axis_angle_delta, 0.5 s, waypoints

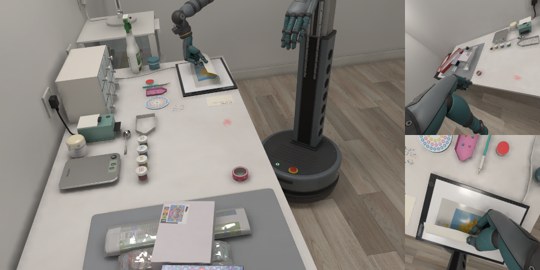R 330 -347 806, -32 76 -56, 32 -47 -82, 0, tips 14 39 125, 16 53 126, 6 44 69, -10 41 61, -21 40 55. L 478 149 1049, 0 0 -100, -100 0 0, 96, tips 15 12 123, 21 -106 124, 4 -106 125, -13 -107 122, -28 -104 102. Camera 1471 609 1459, -61 -54 -58, -61 78 -9

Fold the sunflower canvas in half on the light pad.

right position: 0.7 -0.7 -0.6; rotation: -0.58 -0.61 -0.54 0.4; gripper: 0.0; thumb: 0.1 0.7 -0.2; index: 0.1 -0.8 -0.2; middle: 0.0 0.0 0.1; ring: 0.0 0.0 0.0; little: 0.1 0.0 0.1
left position: 0.0 0.0 0.0
